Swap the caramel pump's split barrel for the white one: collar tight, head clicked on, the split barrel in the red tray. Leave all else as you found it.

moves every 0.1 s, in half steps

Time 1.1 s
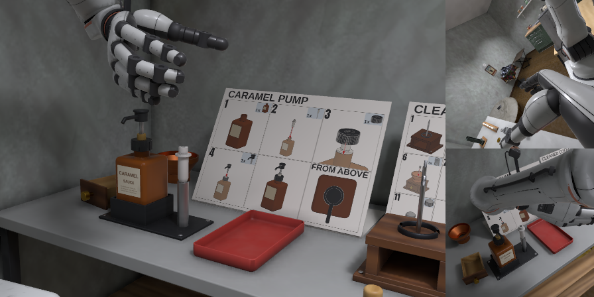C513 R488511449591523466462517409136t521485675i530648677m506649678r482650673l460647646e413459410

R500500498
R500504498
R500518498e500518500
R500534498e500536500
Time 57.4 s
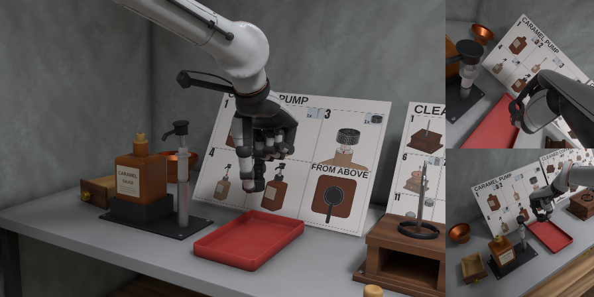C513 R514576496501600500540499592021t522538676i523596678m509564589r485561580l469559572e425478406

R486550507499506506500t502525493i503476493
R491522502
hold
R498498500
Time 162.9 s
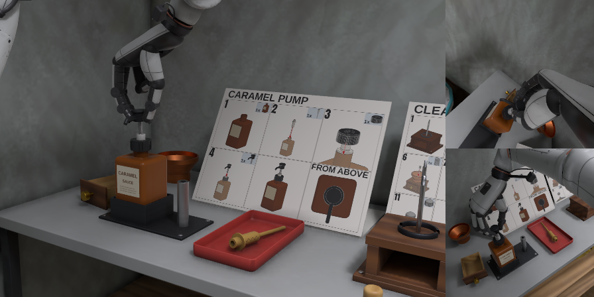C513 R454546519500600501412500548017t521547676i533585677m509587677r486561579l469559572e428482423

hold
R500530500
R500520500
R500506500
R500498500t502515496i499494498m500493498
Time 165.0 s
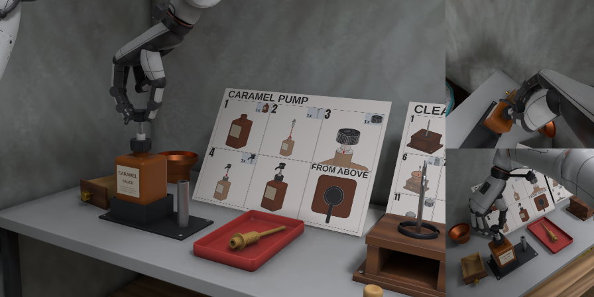C513 R454545519500600500412500548024t521543675i534588677m509589676r486561579l468559572e428482423

Rt501497501i500498500m500498501r500496514l502496512
Ri500498500
Ri500498501m500497501l501498509
Rt500501500i500502500m500502500l500500502
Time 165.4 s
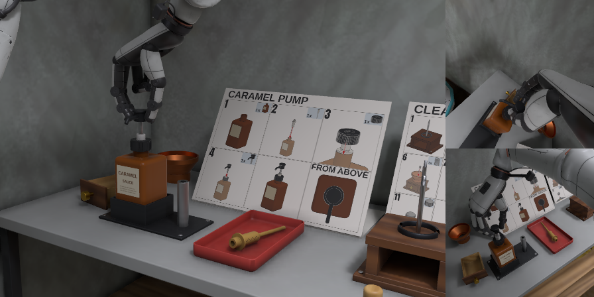C513 R454545519500600500412500548025t521540676i534586678m509587678r486557593l470555584e428482423

Rt500502500i500501500m500501500r500501499l500500499
Rt500503500
hold
Rt500501500
Rr500500499l500501499
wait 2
R500496498
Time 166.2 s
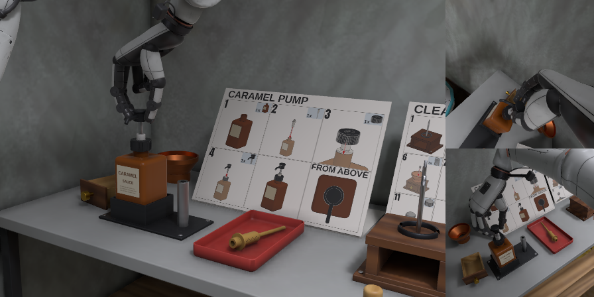C513 R454545519500600500412500548024t521543676i534587678m509589678r486557591l469556582e428482423

hold
R498496498
R498496498
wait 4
Rt499500500i500502500m500501500r500500501l501500501
Ri500496500m500496500r500500503l501499503
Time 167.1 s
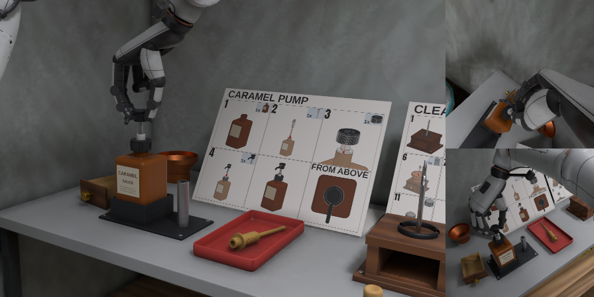C513 R454545519500600500412500548024t521542677i534588678m509589678r486557591l470556582e428482423

Rt500501500i500496500
Rt500501500i500496500m500495500l500500501
Rt501506499i499500500m500499499r499500499
Rt501516496i499496498m500495497r499500496l500501497
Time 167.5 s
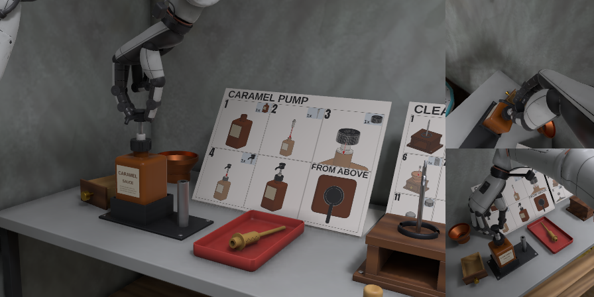C513 R454545519500600500412500548022t521542677i534584678m509586678r486557594l470556585e428482423

Rt502524492i498492496m499491495r500500496l501500496
R498496498t502521494i499491497r500500496l501501496
R500494498t501515496i499493498m500491497r500500496l501501496
R500492498t500513496r500500496l501501497
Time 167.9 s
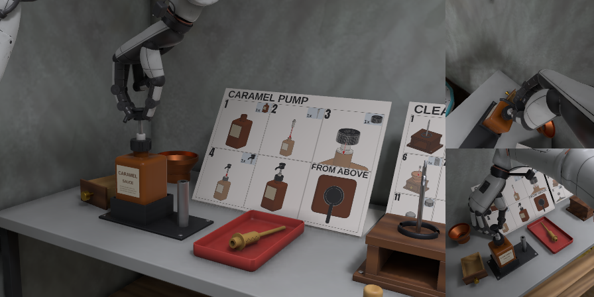C513 R454544519500600500412500548018t522546676i534585677m509587678r486557587l470557579e428482423

R500492498r500501496l500501497
R498494498r500501496l500501497
hold
Rm499492496r500501496l500501497
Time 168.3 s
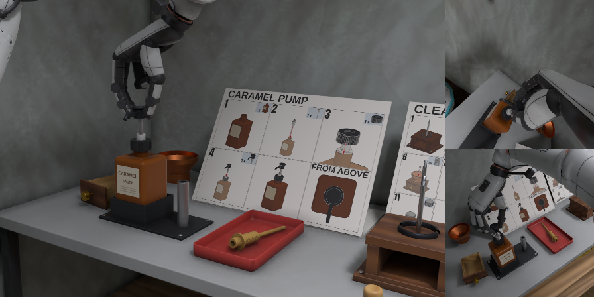C513 R454543519500600500412500548018t522546676i534584677m509587678r486558583l470558575e428483423

hold
hold
R500500498500510500500t501518495i498492497m500490496r499502498l500501499
R500500498500520500500
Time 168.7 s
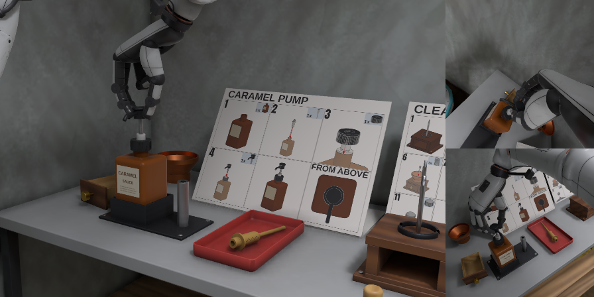C513 R454544520500600500415500552018t522546676i533584677m509587677r486560580l469560573e428482422

R499502496502522500500t501521494i498490497m500489496r499502499l500500499
R499504496502522498500t501524493i498489497m499487495
R499508496t501526491i498487496m499485494
R500510498t501527490i498486495m499484493
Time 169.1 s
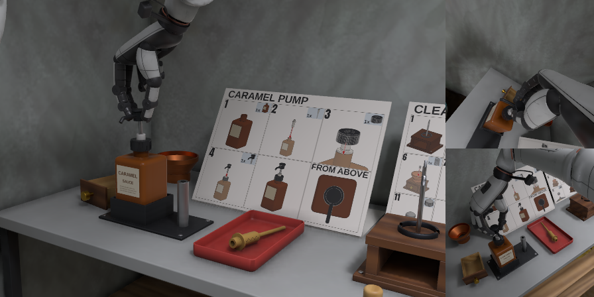C513 R454545519500600500422500562017t521546676i533584678m508587678r485561579l468559572e425480418

R502514498500500500500m500485493
R500518498
R500520498
R500522498
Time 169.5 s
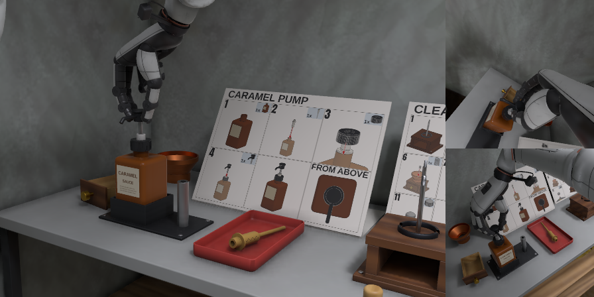C513 R454545519500600501422500562017t521546676i533583677m509586677r485561579l468559572e425480418

R500524498t503529490i498488496m499487495
R500526498
R500528498
R500530498
hold
R502528500
